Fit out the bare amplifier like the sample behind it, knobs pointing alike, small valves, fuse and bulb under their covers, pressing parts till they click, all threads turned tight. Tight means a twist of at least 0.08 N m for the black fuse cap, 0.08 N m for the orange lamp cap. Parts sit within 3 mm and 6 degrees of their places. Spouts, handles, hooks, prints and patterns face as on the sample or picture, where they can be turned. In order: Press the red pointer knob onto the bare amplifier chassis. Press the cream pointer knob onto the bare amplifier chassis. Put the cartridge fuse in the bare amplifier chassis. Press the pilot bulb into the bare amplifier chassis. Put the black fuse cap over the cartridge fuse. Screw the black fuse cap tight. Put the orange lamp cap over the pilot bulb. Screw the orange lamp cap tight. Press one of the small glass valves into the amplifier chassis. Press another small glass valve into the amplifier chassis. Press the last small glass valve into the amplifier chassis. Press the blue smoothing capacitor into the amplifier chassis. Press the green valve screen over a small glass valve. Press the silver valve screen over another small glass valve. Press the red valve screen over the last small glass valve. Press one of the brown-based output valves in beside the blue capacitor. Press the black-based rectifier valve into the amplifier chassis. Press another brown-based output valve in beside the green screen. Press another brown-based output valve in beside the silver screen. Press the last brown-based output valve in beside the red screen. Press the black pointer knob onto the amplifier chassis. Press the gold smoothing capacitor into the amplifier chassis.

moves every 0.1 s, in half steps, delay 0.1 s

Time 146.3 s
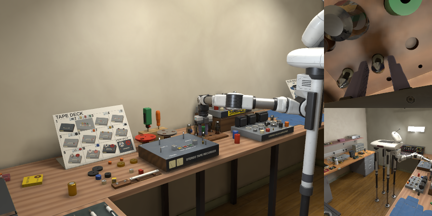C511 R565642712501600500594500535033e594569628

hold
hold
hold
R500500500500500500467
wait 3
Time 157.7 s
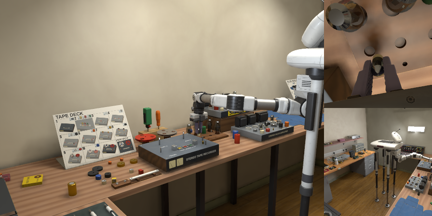C511 R558634703500600500586500551018e594569621

R608472505e503476475
R611478506e503478481
R611482506e503482486
R611486506e503484492
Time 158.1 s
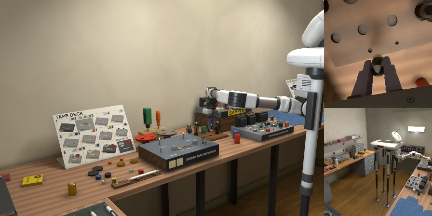C511 R579628704500600500586500551018e595564616

R613490505e503484501
R613492505e502484506
R613492505e502484510
R611492506
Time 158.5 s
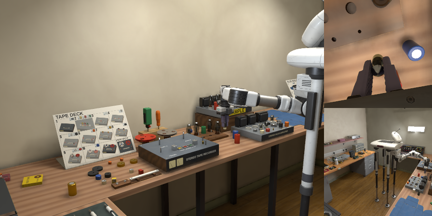C511 R602626705500600500586500551018e595561615

R611494506
R611496506
R613498505e503486538
R611500506e505484548
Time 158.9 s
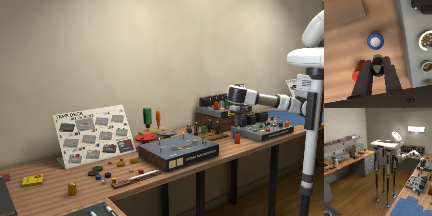C511 R624624706500600500586500551018e595559619

R604502505e505488550
R593506505e506494552
R573508504
R554510504
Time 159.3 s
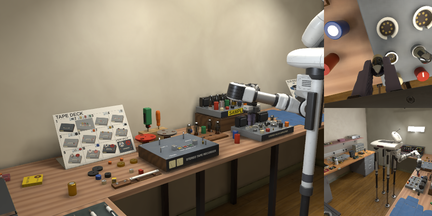C511 R644625707500600500586500551018e596556629

R529508501
hold
hold
hold
R500508500
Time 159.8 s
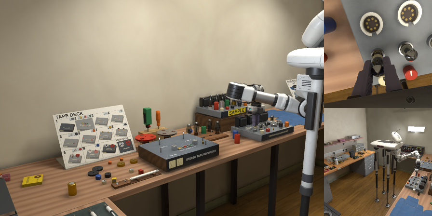C511 R649626707501600500586499551018e597556634

R500516500
R500520500
R500518500
R500518500
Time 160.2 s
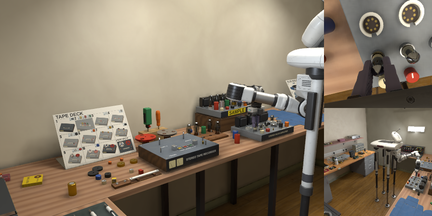C511 R649629707501600500586499551018e597558634

R500518500
R500520500
R500522500
R500518500
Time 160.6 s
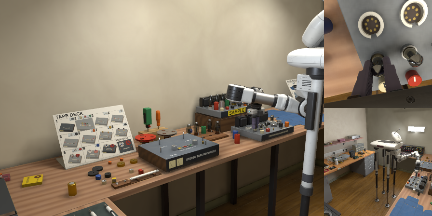C511 R649631707501600500586499551018e596559634

hold
hold
R500506500
R500500500497500499511
R500498500
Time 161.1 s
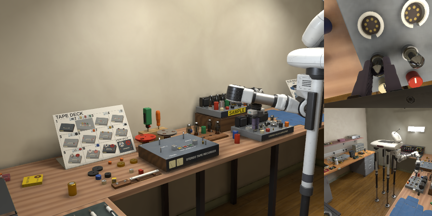C511 R649632707501600500586499551018e596560635

hold
hold
hold
hold
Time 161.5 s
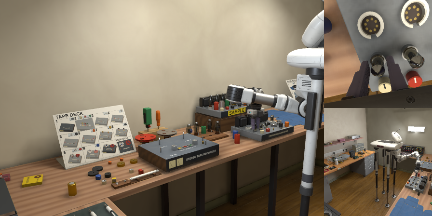C511 R649632707501600499586500551029e596560635

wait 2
R500484500
R498464501502502499500e502478490
R492440501502504499500e505468485
R481430501500508500519e505466481
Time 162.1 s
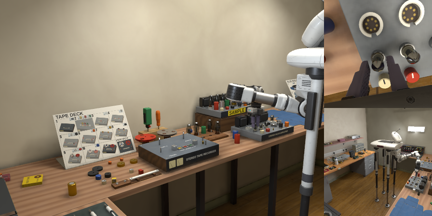C511 R649627707501600500586499550029e597558634

R450450505500514500500
R418480512500518500500
R399514513500520500500
R401532513501520502500
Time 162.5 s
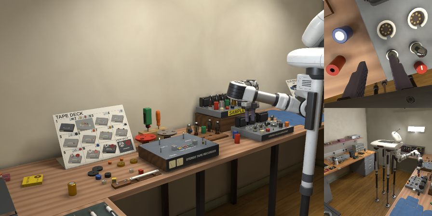C511 R637619709501600500591499542044e597555629

R411546511501518502500e493532483
R424548510501516502500e495526487
R447546507500514500500e496524495
R467538505500510500500
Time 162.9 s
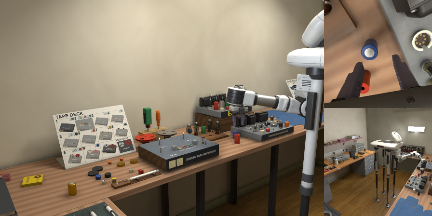C511 R621628711501600500595499530048e595561625

R486522502
R494508502501502502500
hold
hold
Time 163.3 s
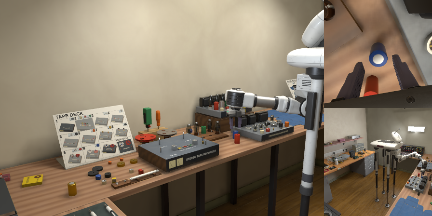C511 R618632711501600500596499527048e594564624

hold
R502514499
R502530499
R502544499
R500544500
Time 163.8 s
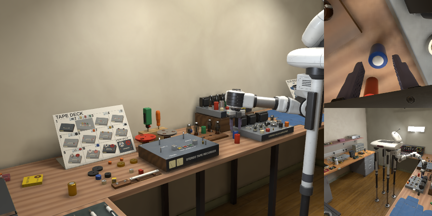C511 R618634711501600500596499527048e594566625

R500538500
R498528501e500510504
R500516500e500500500
hold
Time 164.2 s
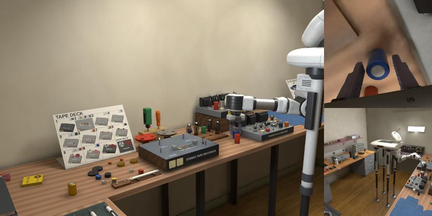C511 R618642711501600500596499527048e594570625

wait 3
R500500500500500500460
R500500500500500500460
R500500500500500500460
hold
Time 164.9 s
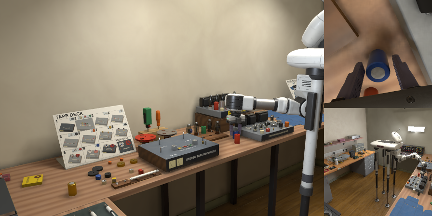C511 R618642711501600500596499527048e594569625

hold
R500500500500500500464
hold
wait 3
R501482502500502500500
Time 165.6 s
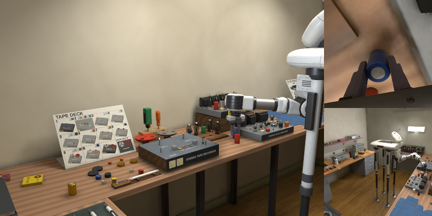C511 R618642711501600500596499527033e594569625

R505462502500504500500
R518438506500508500500
R532426510500512500500
R556422520500514500500e508460536
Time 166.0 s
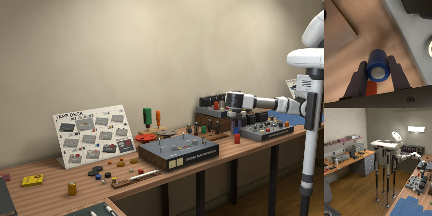C511 R620634712501600500597499523033e594567625

R574428528500514500500e512458549
R589440532500516500500e514462561
R594452535500516500500e517472569
R600462537500516500500e521478576
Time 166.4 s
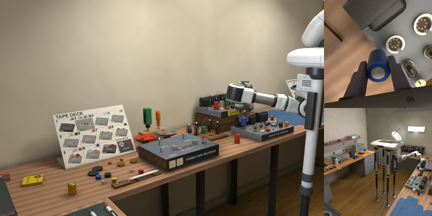C511 R635621717500600500599500513033e596559634

R602470538500516500500e525482581
R605476539500516500500e530484583
R605480539499516498500e535486585
R605488539499516498500e540490587
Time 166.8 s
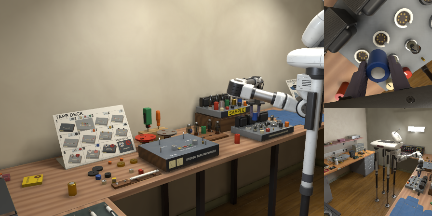C511 R655615725500600500600500502033e601555650

R605492539500516500500e545494588
R607498538500516500500e551496587
R607504538502516499500e557500585
R605510539502516499500e560506583
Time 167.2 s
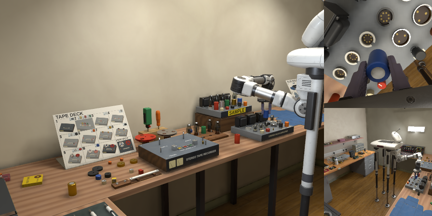C511 R676613733500600499600500491033e611553667

R602518538502516499500e563510580
R594528535500516500500e559516571
R582538531500514500500e558520562
R556540520500510500500
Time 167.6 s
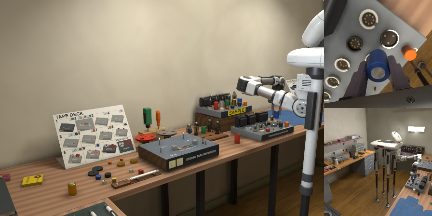C511 R696618740500600499598500480033e623555683

R533538512502508499500
R512524504
R504510500
hold
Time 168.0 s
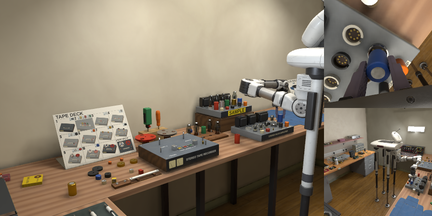C511 R702624742500600500597500475033e629559690

hold
R498508501
R498518501
R500522500
R500520500
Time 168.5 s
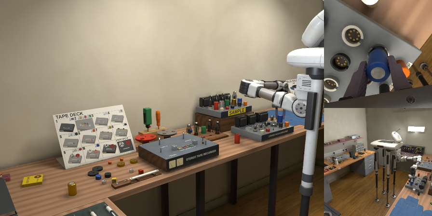C511 R702627742500600500597500475033e629560690

R500520500
R500522500
R500530500
R500532500e498510501
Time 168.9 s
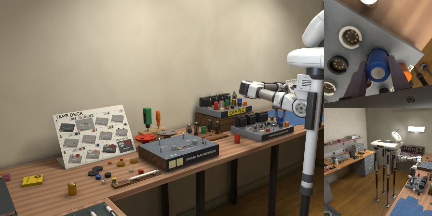C511 R702629742500600500597500475033e628562690

R498532501e501508502
hold
hold
hold
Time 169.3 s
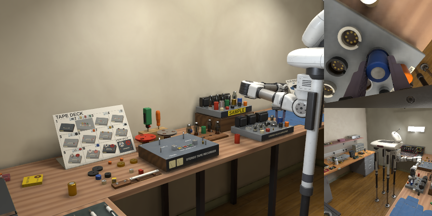C511 R702630742500600500597500475033e629562690

R500512500
R500502500498500501510
R500500500
hold
hold
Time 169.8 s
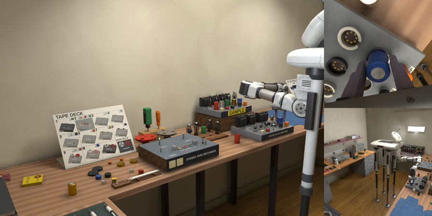C511 R702630742500600500597500475043e629562690

hold
hold
R500478500
R496456500
R480432499e488464481
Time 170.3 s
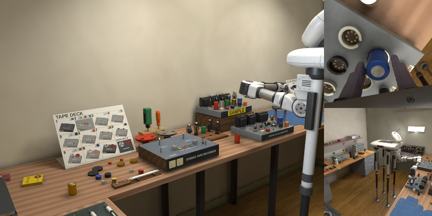C511 R702628742500600499597500475043e629562690

R460424497500500500503e480460472
R429428497e459468454
R404446494e448480443
R386464495e439488432
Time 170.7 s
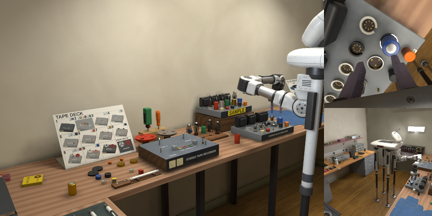C511 R692614742500600500597500475046e625555685

R381474495e444494432
R380480493e448498433
R380486493e454502435
R378492494e457508438
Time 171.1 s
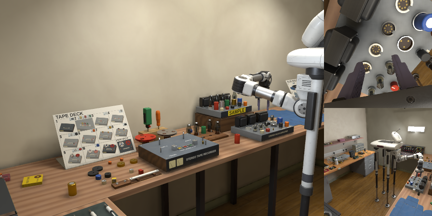C511 R669608740500600500597500475046e613553672

R378494494500500500500e463508442
R378498494e468506444
R378500494e472508449
R378504494e476510452
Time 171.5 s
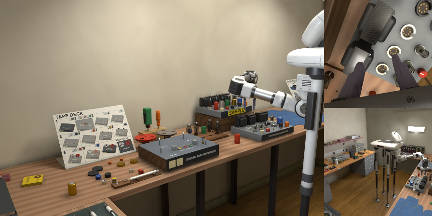C511 R644607739501600500597499475046e606555660

R378506494e479514459
R378510494e483514464
R380512493e486514471
R380516493e489514479
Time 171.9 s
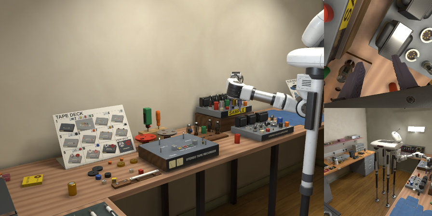C511 R620609738501600500597499475046e601557651

R380518493e491516482
R380524493e493516488
R380528493
R383534494
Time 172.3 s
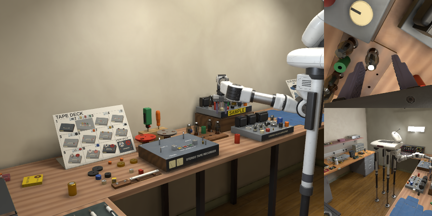C511 R596613737501600500597499475046e599560647

R387540495
R399550496
R414558497e501528519
R443558498e501526517
